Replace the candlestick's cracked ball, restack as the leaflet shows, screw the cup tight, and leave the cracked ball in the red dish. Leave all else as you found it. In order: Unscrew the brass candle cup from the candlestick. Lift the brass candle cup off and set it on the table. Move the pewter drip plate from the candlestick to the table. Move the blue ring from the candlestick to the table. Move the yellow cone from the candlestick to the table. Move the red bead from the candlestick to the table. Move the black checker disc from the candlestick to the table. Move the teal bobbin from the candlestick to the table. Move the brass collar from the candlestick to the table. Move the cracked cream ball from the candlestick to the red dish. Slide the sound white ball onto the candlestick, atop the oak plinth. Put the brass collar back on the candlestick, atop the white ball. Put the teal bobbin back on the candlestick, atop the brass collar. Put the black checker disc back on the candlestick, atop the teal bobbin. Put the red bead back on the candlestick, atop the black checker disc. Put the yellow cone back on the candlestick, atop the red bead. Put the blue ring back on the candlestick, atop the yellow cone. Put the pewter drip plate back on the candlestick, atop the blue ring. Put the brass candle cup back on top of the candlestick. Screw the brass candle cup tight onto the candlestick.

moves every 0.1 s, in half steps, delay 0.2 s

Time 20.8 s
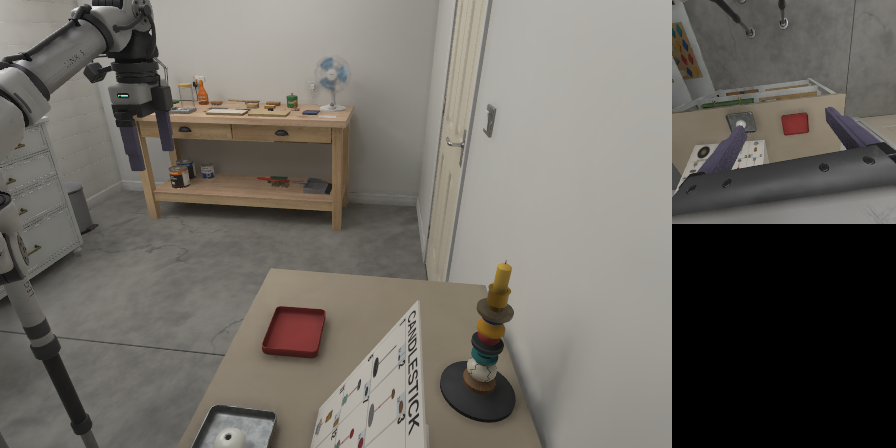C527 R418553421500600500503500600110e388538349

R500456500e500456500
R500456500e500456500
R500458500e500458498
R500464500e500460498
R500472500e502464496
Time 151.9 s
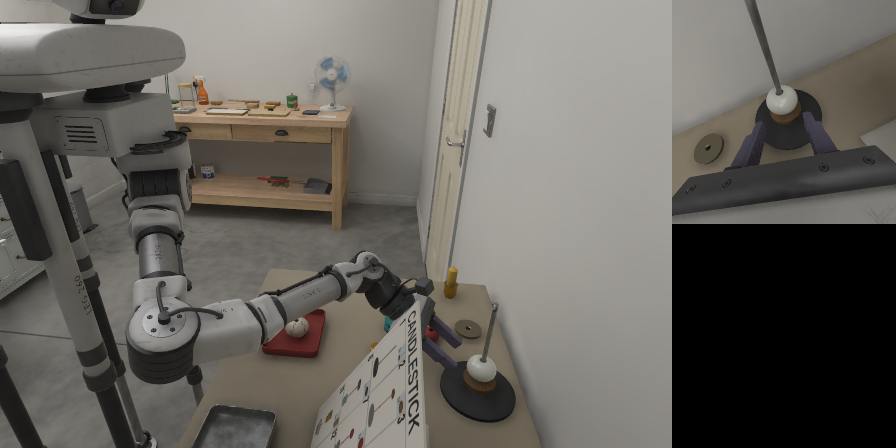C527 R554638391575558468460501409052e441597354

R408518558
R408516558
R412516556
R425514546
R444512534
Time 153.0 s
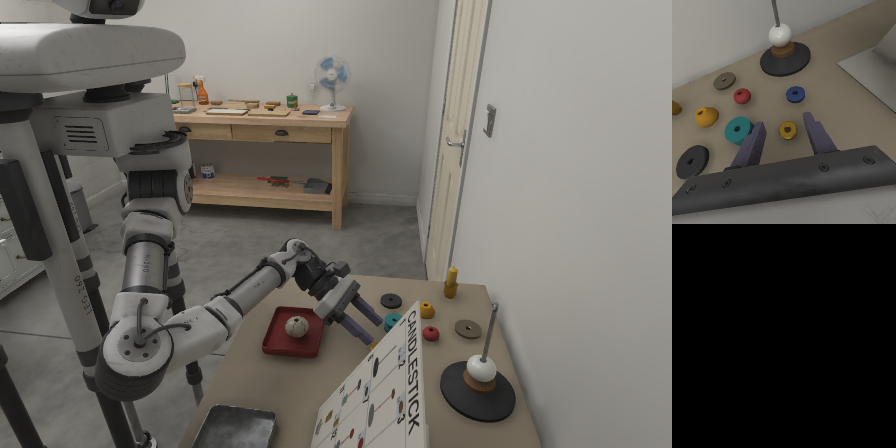C527 R521643411575558468459501409052e429605354

hold
hold
R498502501
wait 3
R507516496
R514534493
R518546491
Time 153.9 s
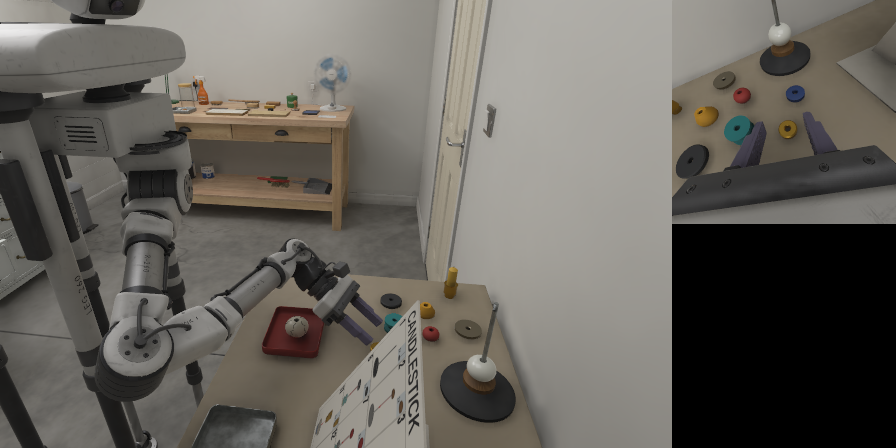C527 R521643411575558468459501409052e429605354

R515544494
R510526497
R504510498
hold
R500500500500500500460
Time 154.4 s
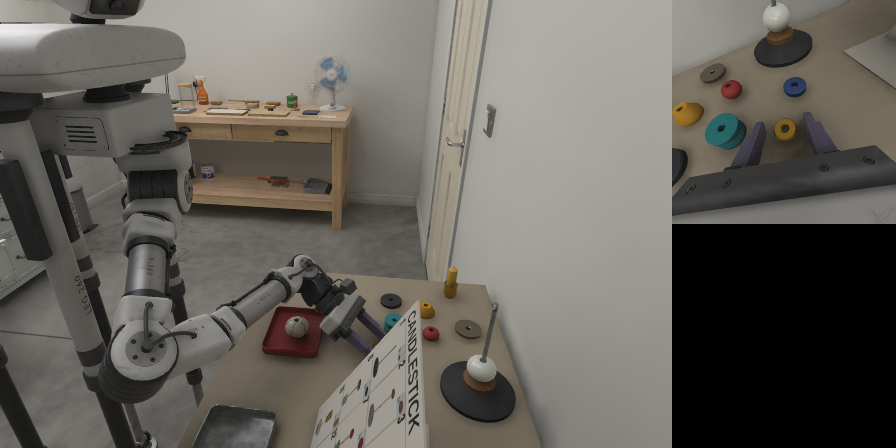C527 R524652410575558467459501409052e430608355

R500500500500500500460
R500500500500500500460
hold
R500500500500500500460
R500500500500500500468
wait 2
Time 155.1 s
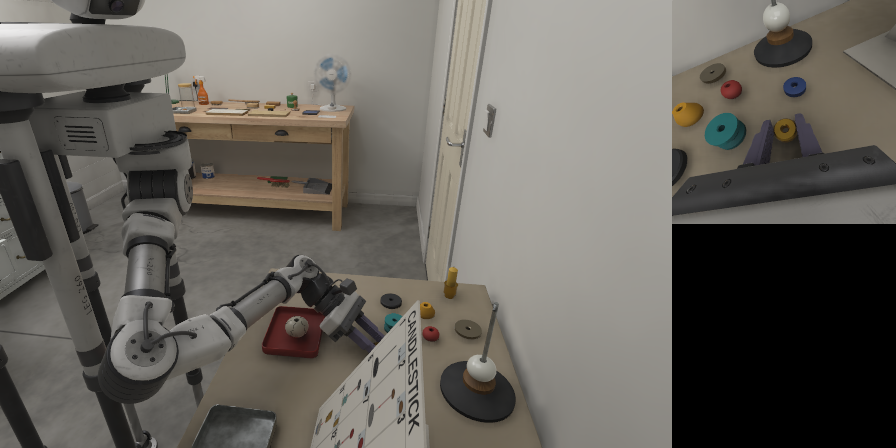C527 R524652410575558467459501409031e430608355

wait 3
R500476500
R502448499
R515420490e508468489
R533408480e512464489
R549406472e519454490
R558410465e522450491
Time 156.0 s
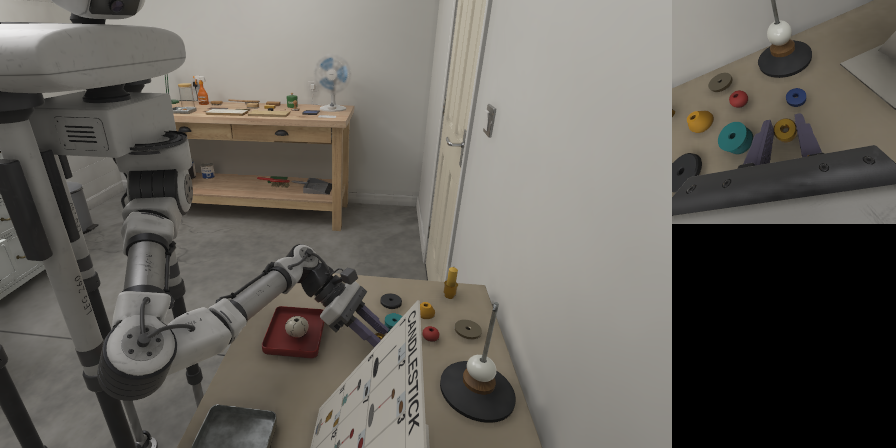C527 R525643409575558467459501409031e431604354

R564414459
R564414459
R565414461
R565412461
R564414459
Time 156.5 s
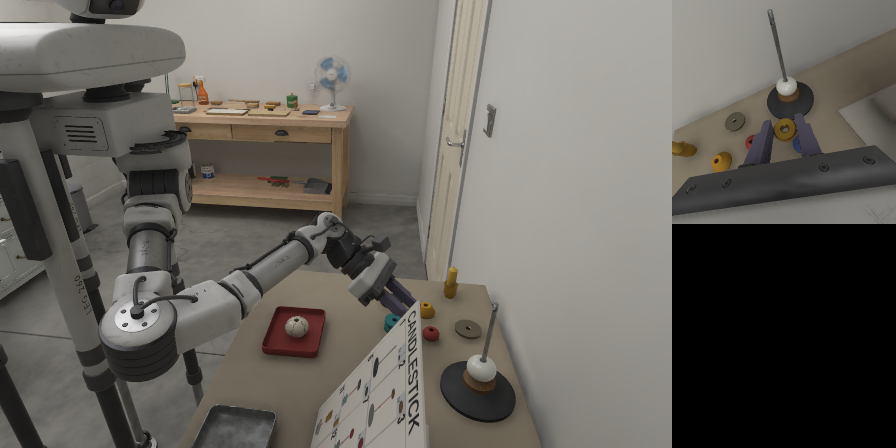C527 R539621400575558467459501409031e436592352

R561418461
R551430468
R538446478
R520470487
hold
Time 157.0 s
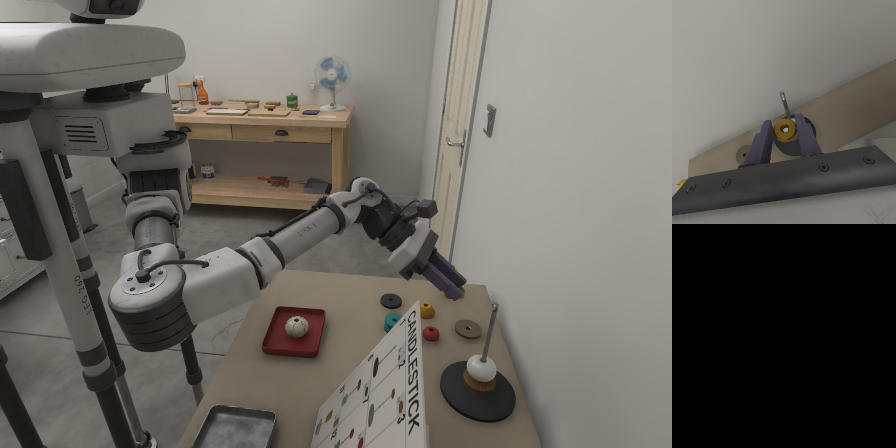C527 R555600391575558467460501409031e443579352

R501500497
hold
hold
R522504491
R543508479
R557510475
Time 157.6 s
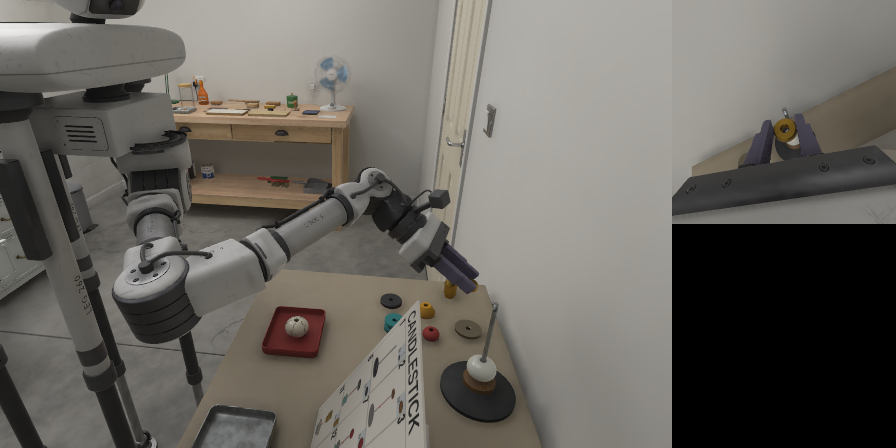C527 R558597389575558467460501408031e444577352

R551510477
R533512485
R512516493
R502520499
R498526501
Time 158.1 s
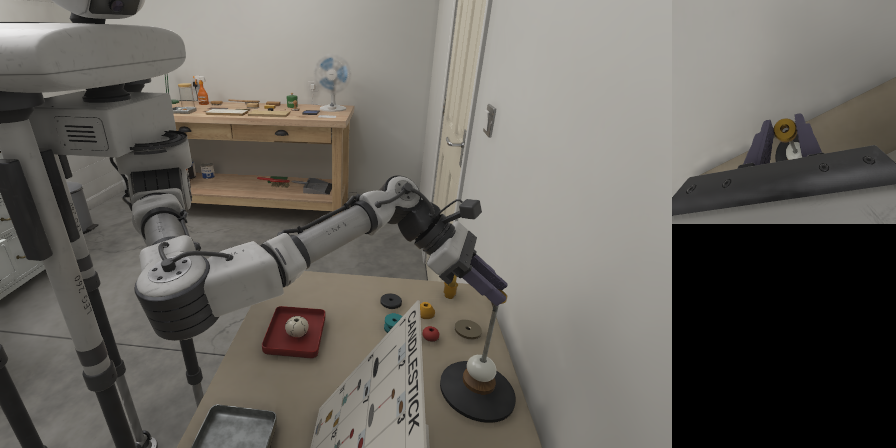C527 R569599384575558467460501409031e450578355

R498544501
R500566500
R500584500
R500594500
R500594500
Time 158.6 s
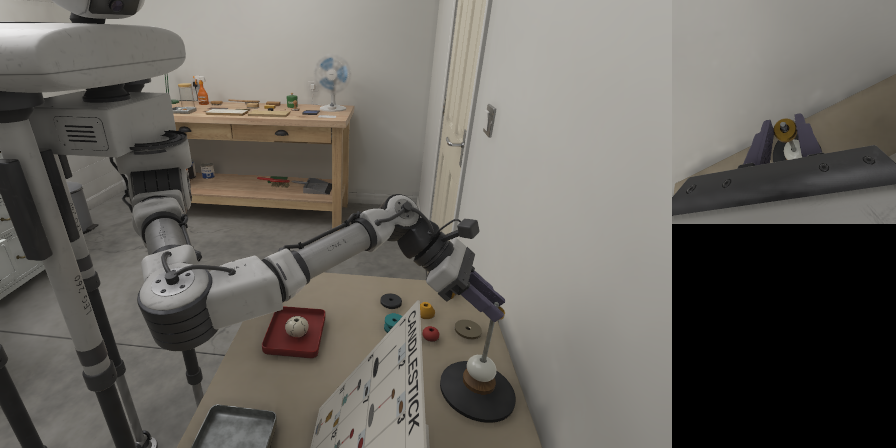C527 R569609384575558467460501409031e449584355

R498588501
R498568501
R500546500500500500517
R500522500
hold
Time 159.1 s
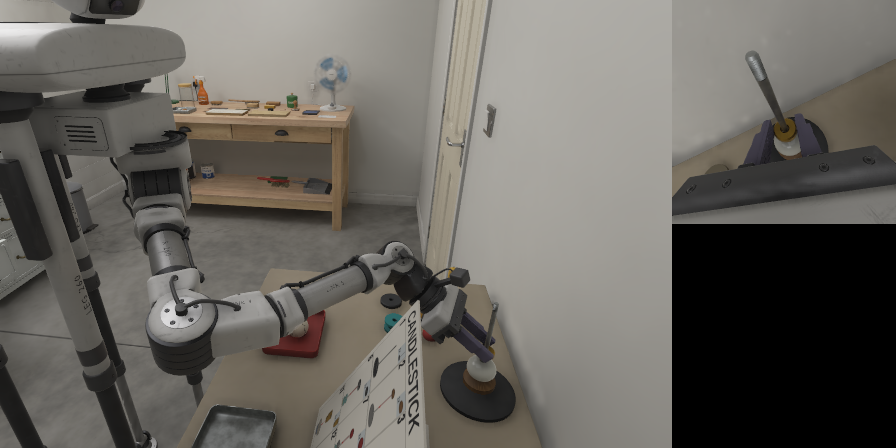C527 R569630384575558467459501409031e448596357

hold
hold
hold
hold
hold
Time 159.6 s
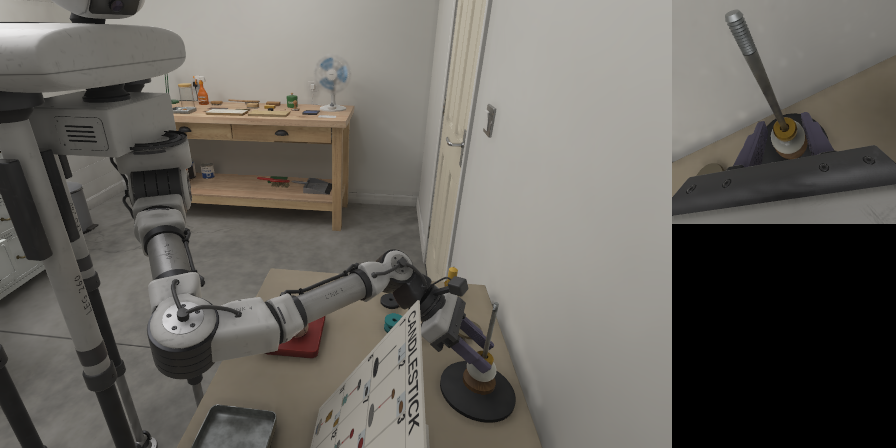C527 R569633384575558467460501409048e447598357

hold
R483494507
R462488518
R440486532500498500500
R429488545500498500518
R430502560500496500500
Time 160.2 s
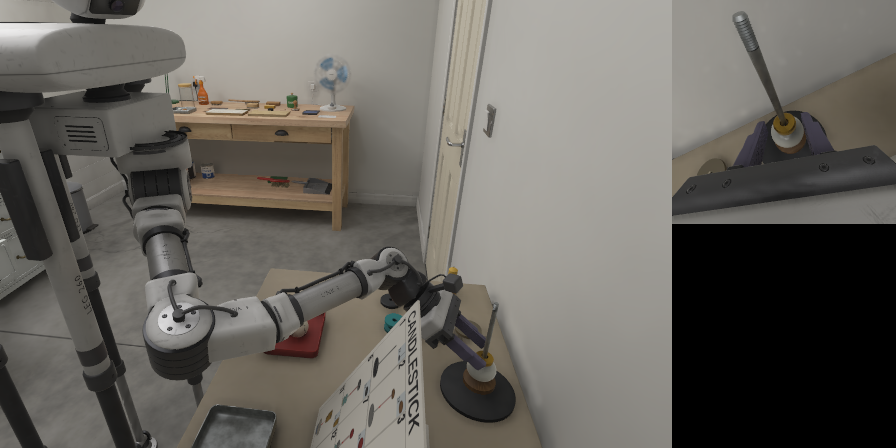C527 R566632386575558468460501409048e445598356

R439516573500494500500
R445528581500492500500
R447530584501490502500
R447532584501490502500
R447530584500490500500
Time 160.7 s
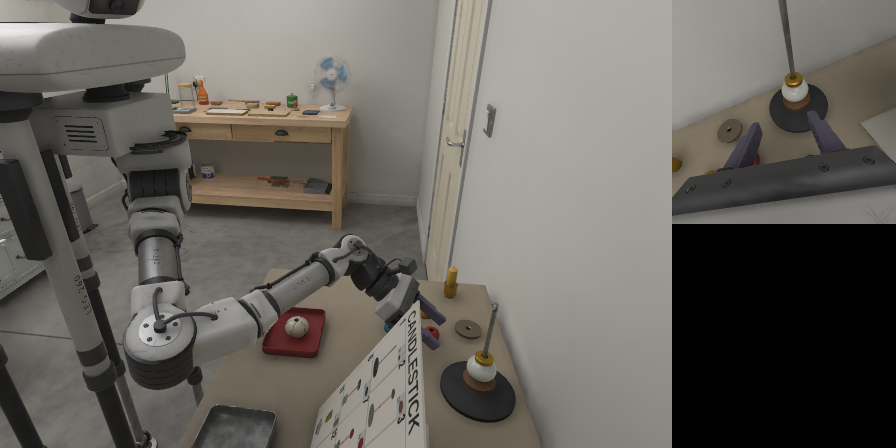C527 R549633401577557471464501407066e440601355

R449532583500490500500
R451528578500492500500
R459524564500494500500
R471518547500494500500
R484510526
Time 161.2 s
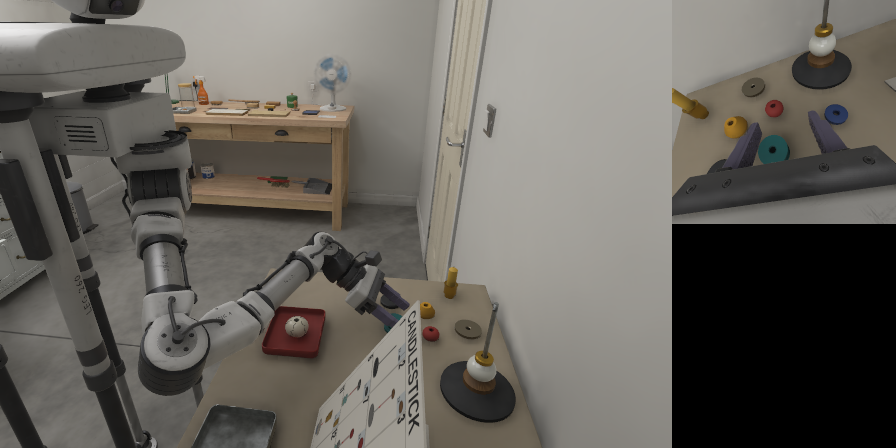C527 R536641422579558477472501404066e442608359

R494504510
hold
hold
hold
R508518498
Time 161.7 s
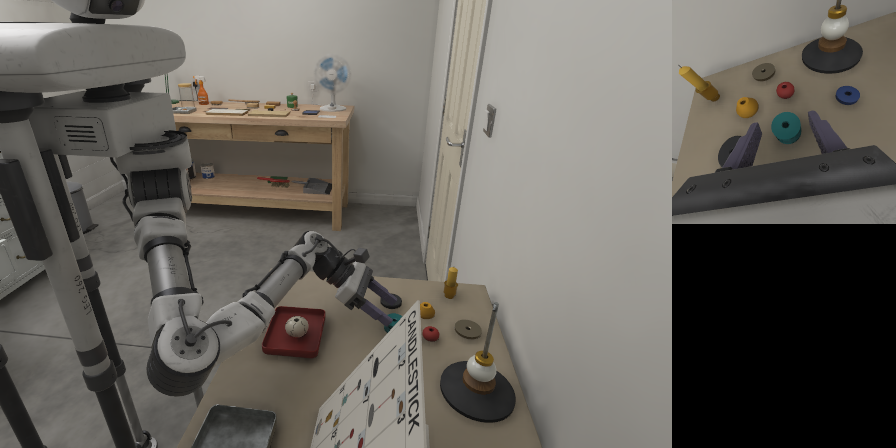C527 R532643428579558479474501403066e443610360

R514534497
R518544495
R516542496
R510528497
hold
hold
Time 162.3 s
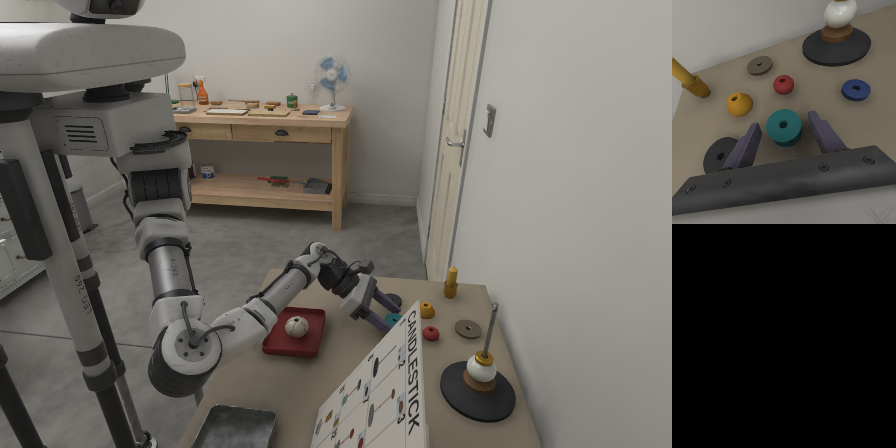C527 R535651427579558479474501403066e443613362

R498500501500500500460
R500500500500500500460
R500500500500500500460
hold
R500500500500500500460
R500500500500500500460
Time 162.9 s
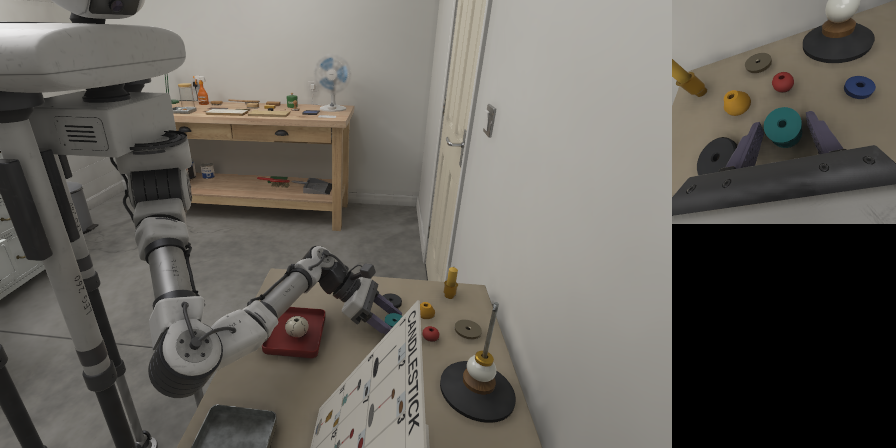C527 R535652427579558479474501403053e443613362

R500500500500500500490
R500500500500500500490
R500500500500500500490
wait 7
R500474500
R501448497e507486496
R509420484500502500500e508472489
R520410465498504501500e505460484
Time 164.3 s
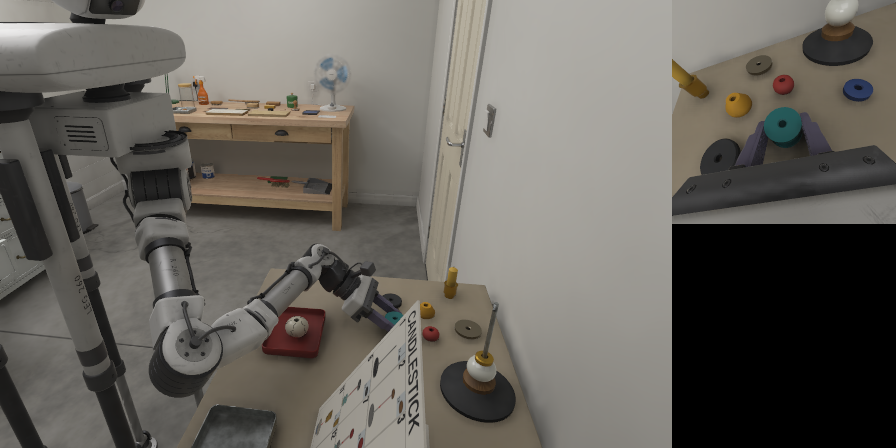C527 R535649427579557479474501403045e444612361

R530404446500506500500
R535410434500508500500
R537414428500510500500
R537414428500510500500
R537414428500508500500
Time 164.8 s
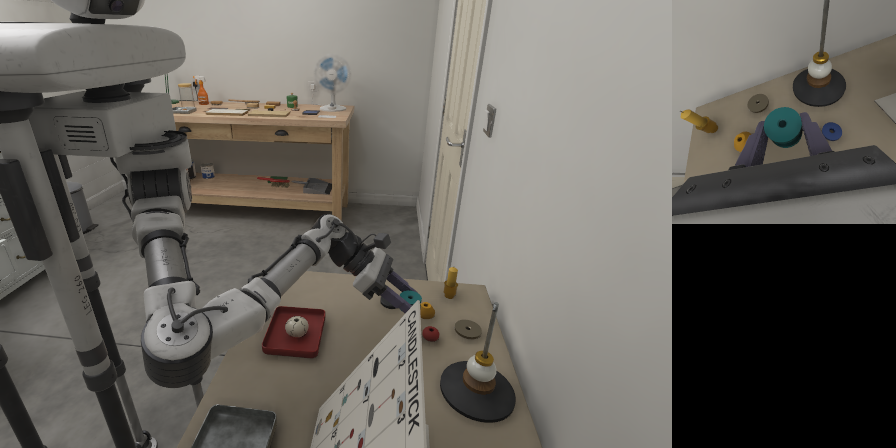C527 R541627416578558476470501405045e444602357

R537414428499508498500
R537416428499508498500
R537418433500508500500
R531430443500506500500
R522448457500506500500
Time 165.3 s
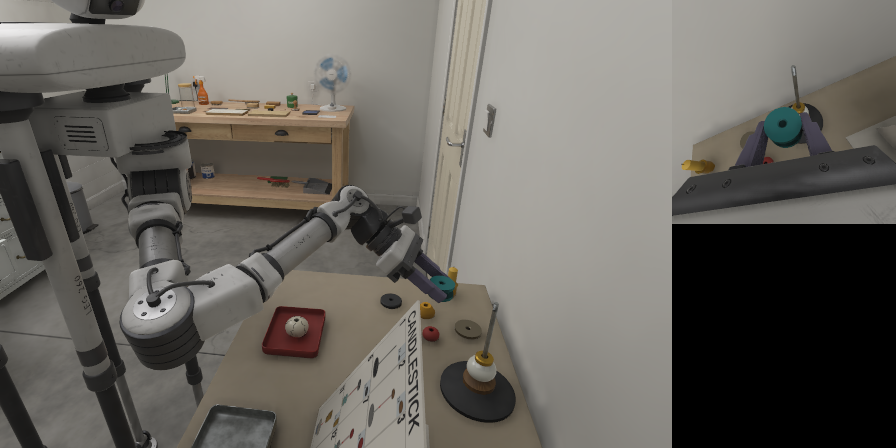C527 R551606398576558470463501407045e443589353

R512472476
hold
R502498499499500498500
R500500500
hold
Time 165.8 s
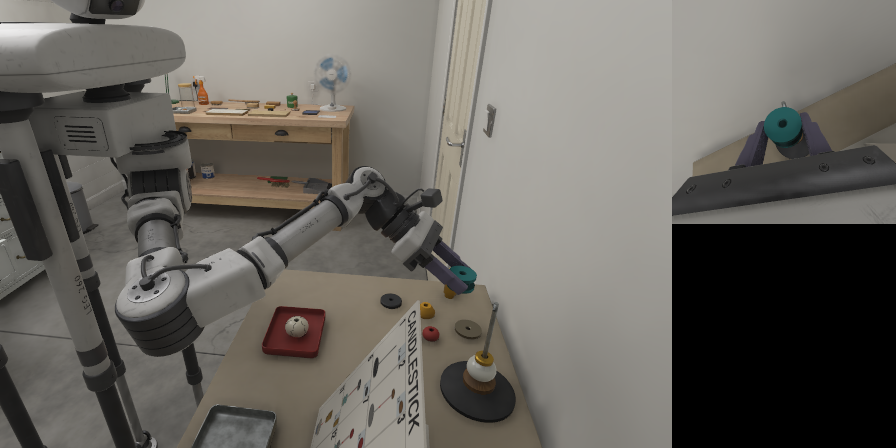C527 R555597390575558467460500409045e444583353

R507502496
R522504491
R538506482
R552506475
R556506473
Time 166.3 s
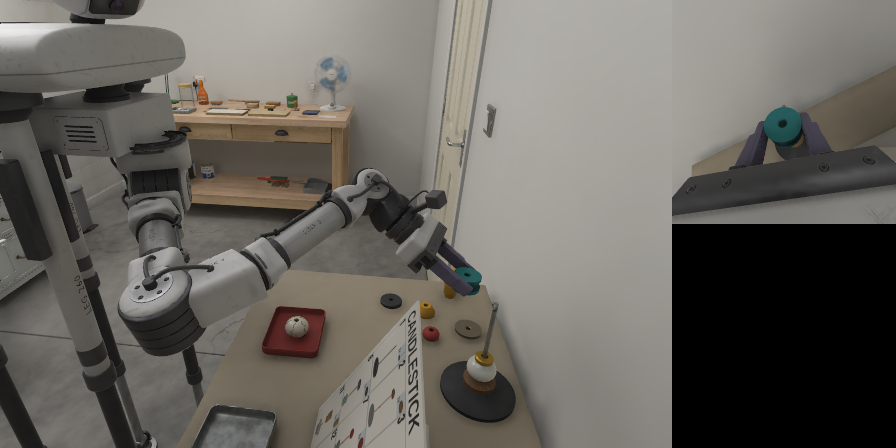C527 R558597389575557467460501409045e445583353

R548504479
R531508486
R514512493
R504518498
R500522500
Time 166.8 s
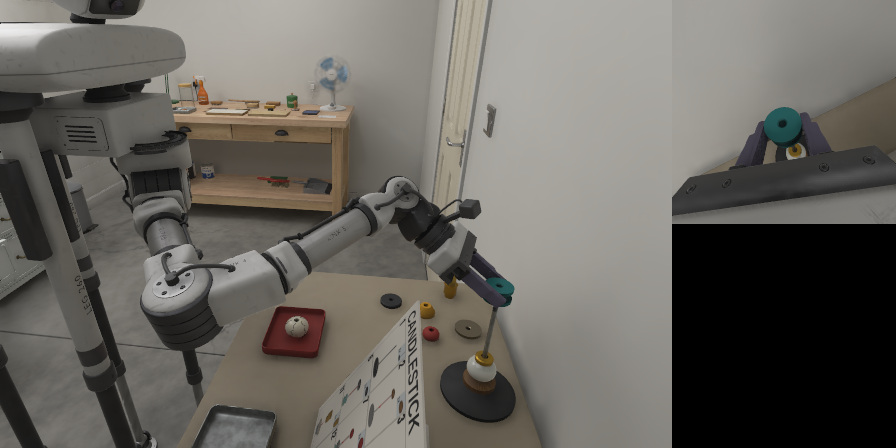C527 R569599384575557467460501409045e450583356

R498532501
R500546500
R500566500
R500584500
R497590499
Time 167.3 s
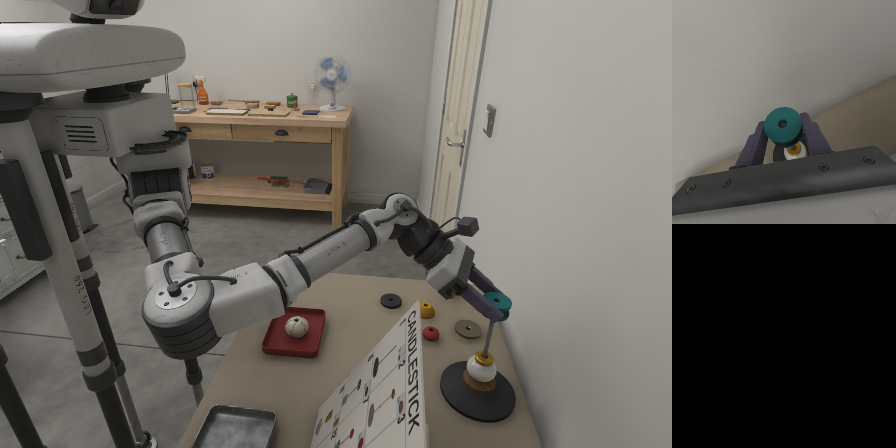C527 R569607384575557467460501408045e450587356

R500588500
R500572500
R500554500
R498530501500500500517
R498514501
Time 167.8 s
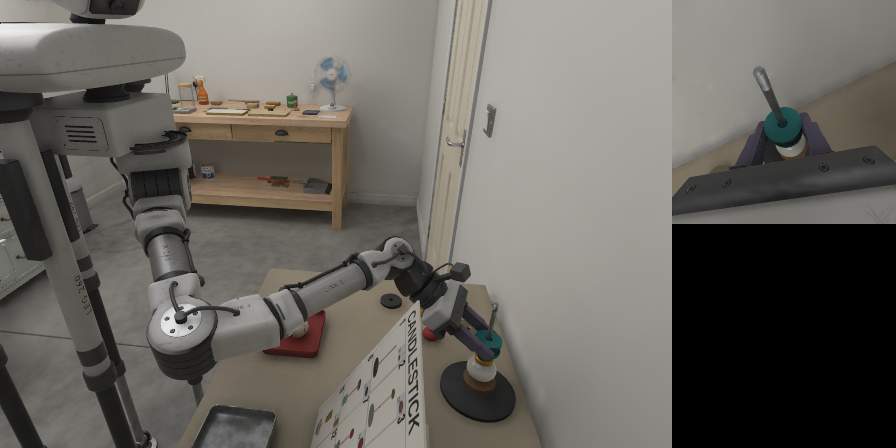C527 R569628384575557467459501409045e447599358

hold
hold
hold
hold
hold
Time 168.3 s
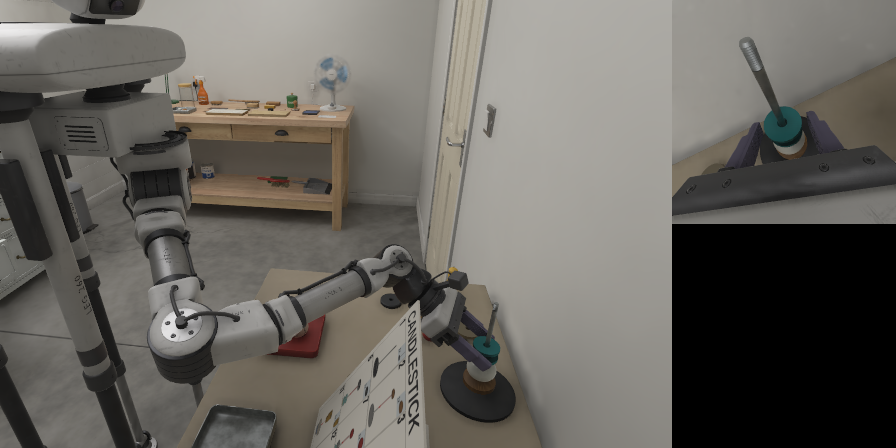C527 R569630384575557467459501409062e447601358

hold
R480492509
R457486521500498500512
R436486541
R428492561500496500500
R436506584501494502500
R449520597501490502500
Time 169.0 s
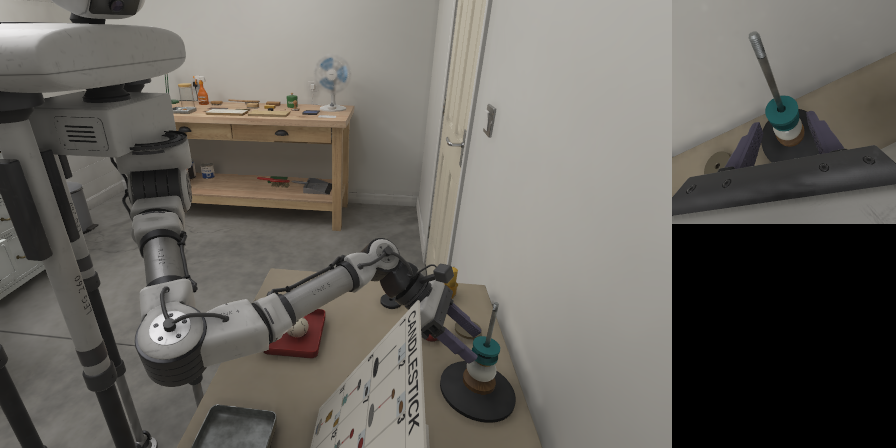C527 R561628388576557468460501408064e443601356

R459528606500488500500
R461530606500488500500
R460530607500488500500
R461528606500488500500
R461528606500488500500
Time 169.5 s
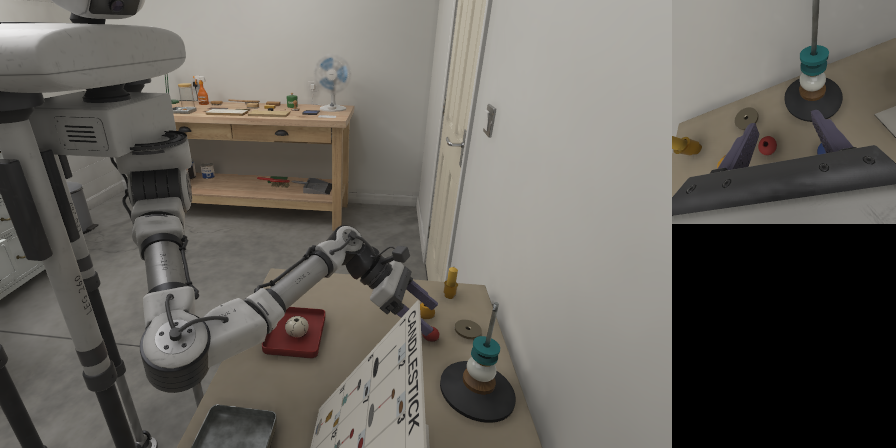C527 R548632412578557474468501405074e444606359

R461528606501488502500e540534538
R460530605501488502500e540536542
R463528601500488500500e541532544
R468522585500490500500e536524538
R475516563500492500500e526518532
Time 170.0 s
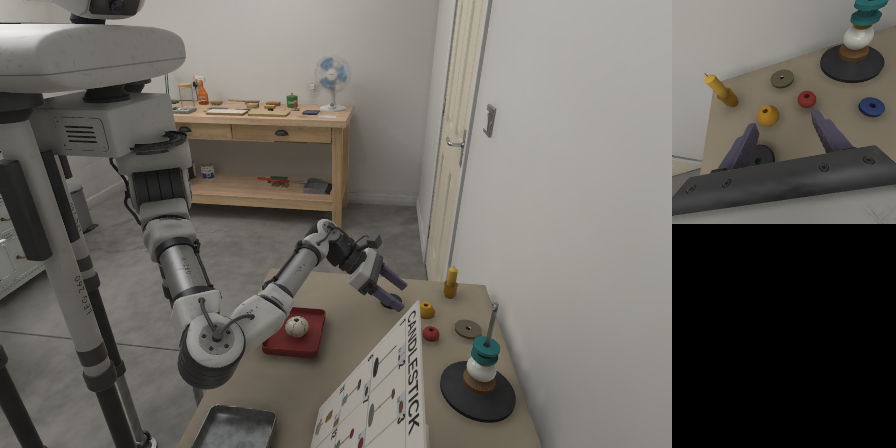C527 R538640438580558483478501402074e453614367

R486510534
hold
hold
hold
R500500500
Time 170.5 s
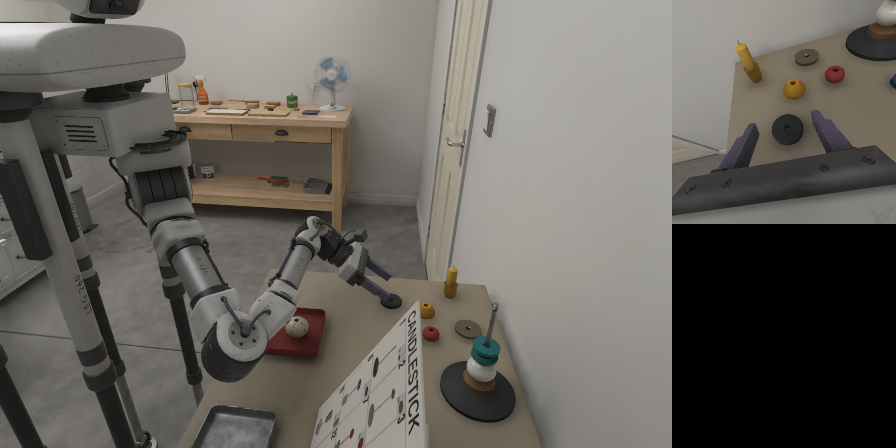C527 R532643452581558487483501401074e459618374

R500502500
R506518499
R515534499
R521544498
R519542497
R511526499
hold
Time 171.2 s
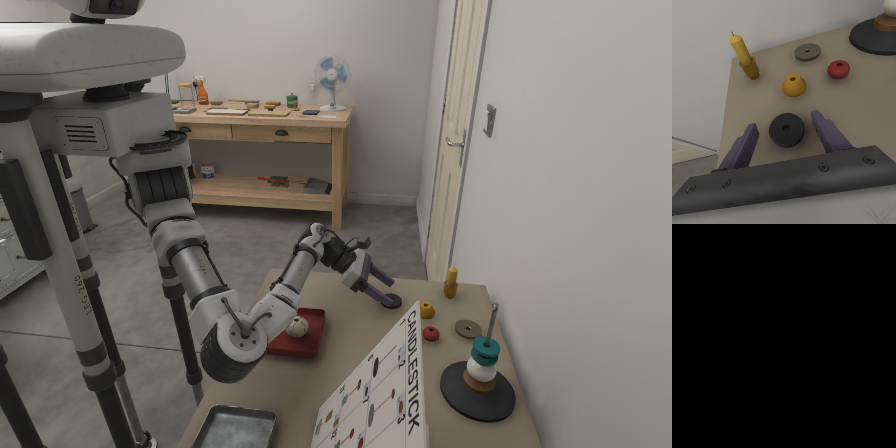C527 R535649452581558487483501401074e458619374

hold
R500500500500500500460
R500500500500500500460
R500500500500500500460
hold
R500500500500500500460
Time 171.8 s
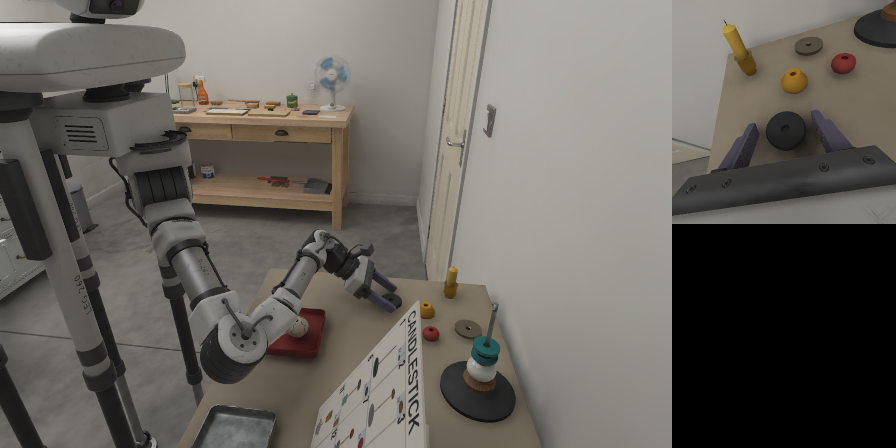C527 R536652452581558487483501401074e458620374

R500500500500500500460
R500500500500500500490
R500500500500500500490
R500500500500500500490
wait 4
R500478500
R503454496
R506430481500502500500
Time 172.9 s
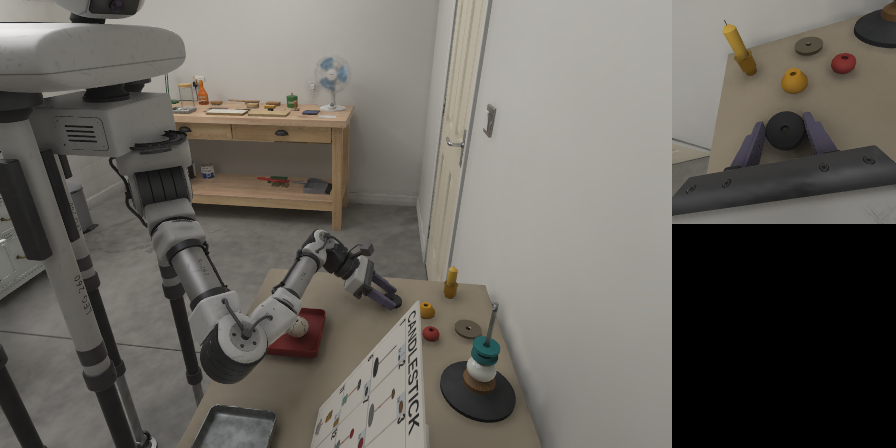C527 R536652452581558487483501401052e458620374

R512420462500504500500e498472479
R519422438500506500500
R524430422500510500500
R527436414500510500500
R527438414500510500500
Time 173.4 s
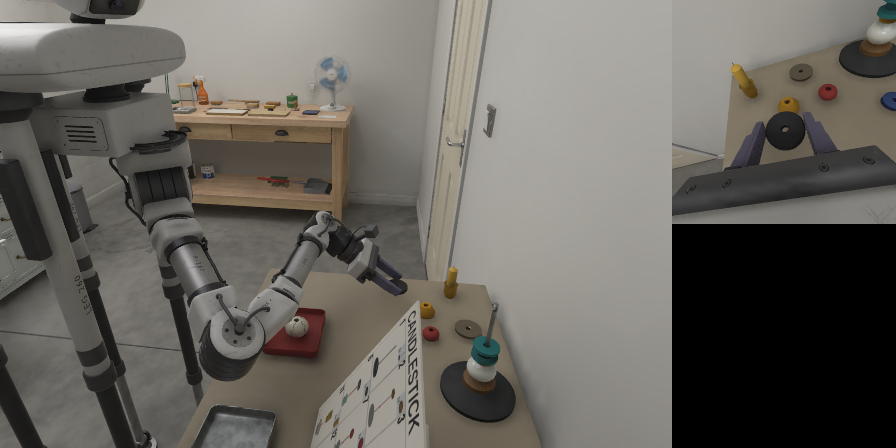C527 R538636445580558485481501402052e458614370

R527438414500510500500
R527436414500512500500
R527436414499510498500
R527438414499510498500
R525438414498510501500
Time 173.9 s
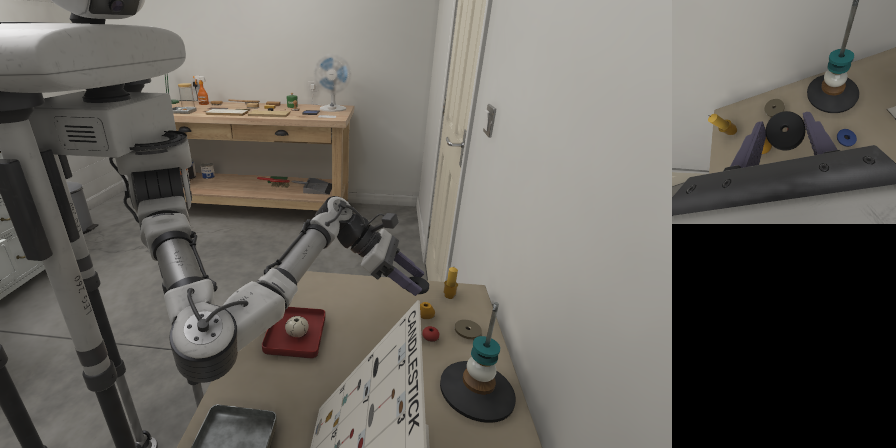C527 R545620423578558478472501404052e451604361

R525438414500510500500e484470483
R526438416500510500500e485472485
R525442419500510500500
R521450432499508498500
R514462450499506498500
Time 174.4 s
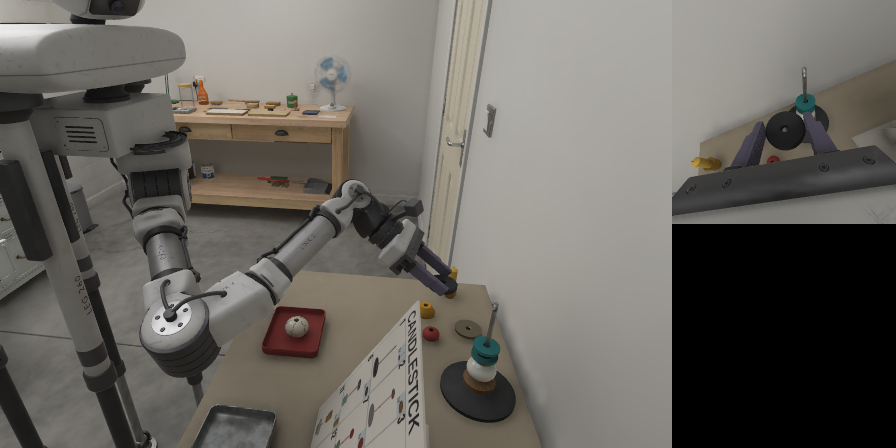C527 R552604401576558471464501407052e447596356

R507478471
R503492489500502500500
hold
hold
hold
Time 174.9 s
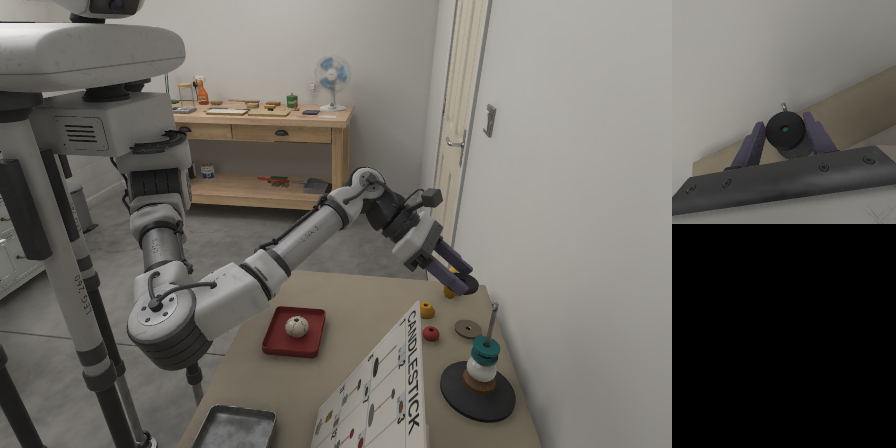C527 R555596390575557467460500408052e445591355

R513502495
R529504487
R547506477
R556508473
R551506477
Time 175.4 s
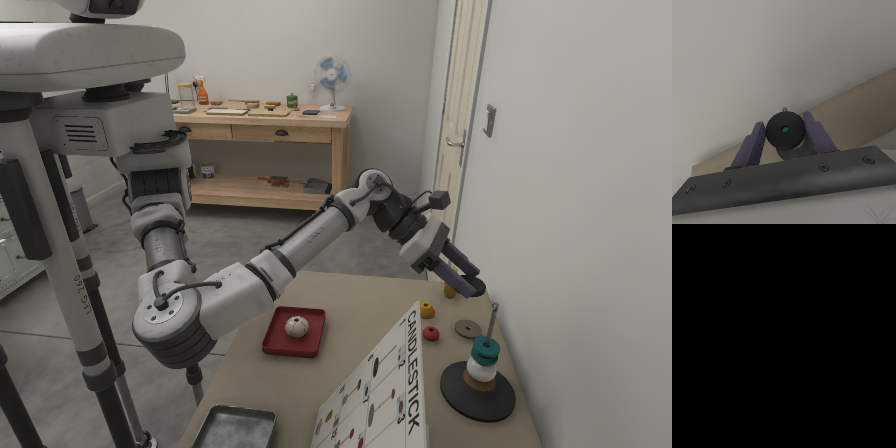C527 R559597389575557467460501408052e447591355

R539506484
R522510491
R509516495
R499522498
R498528501
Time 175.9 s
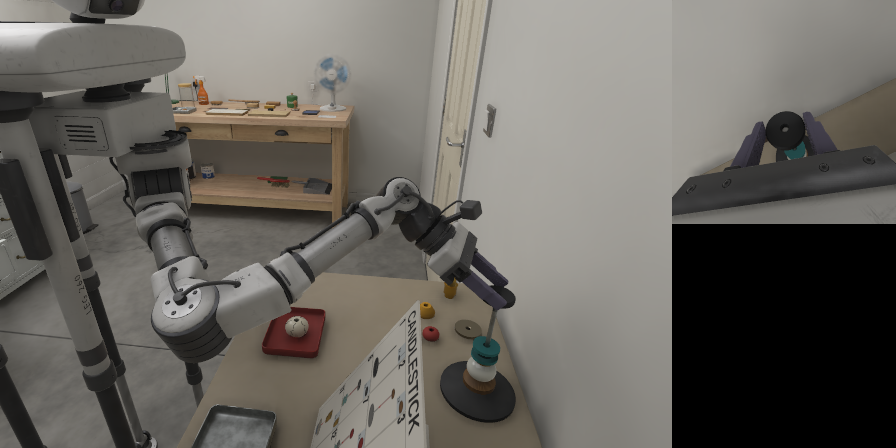C527 R569599384575557467460501408052e452591357

R500548500
R500568500
R500584500
R500584500
R500568500
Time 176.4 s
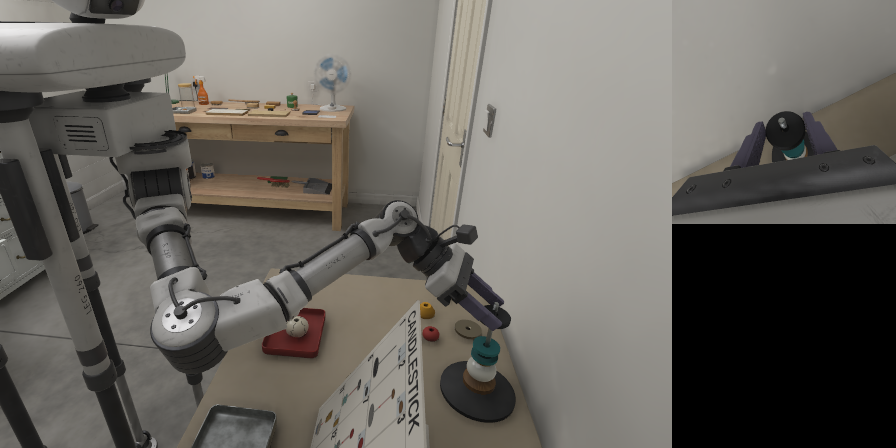C527 R569611384575557467460501408052e450596358

R498548501500500500518
R498524501
hold
hold
hold
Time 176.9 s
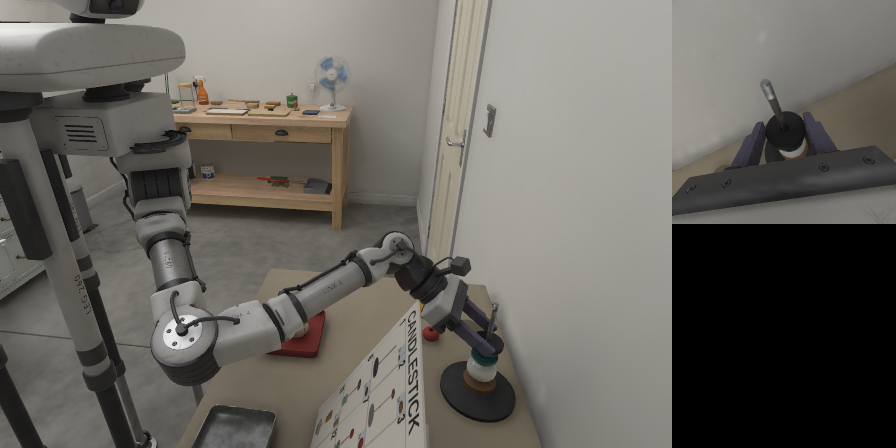C527 R569623384576557467460501408054e447604360

hold
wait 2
R483494507
R464490517500500500487
R442488535500498500500
R435496548
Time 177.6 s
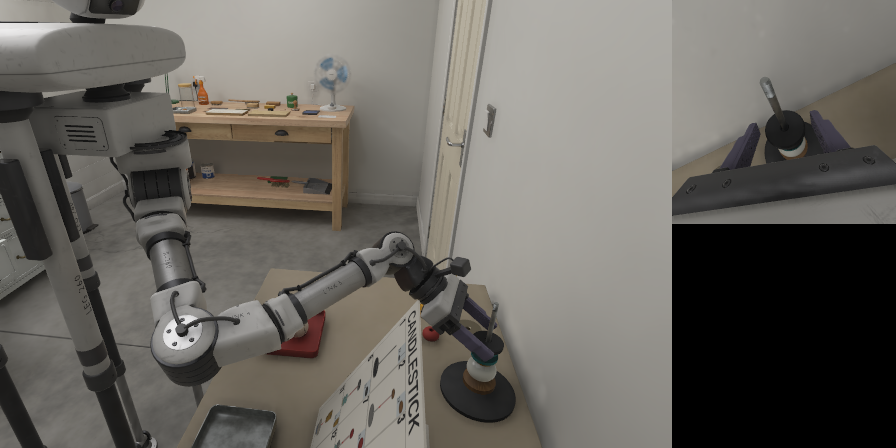C527 R568623384575557467460501408070e447605359

R447520567500494500500
R469544578501490502500
R481560585501488502500
R486560584500490500500
R486560584500490500500
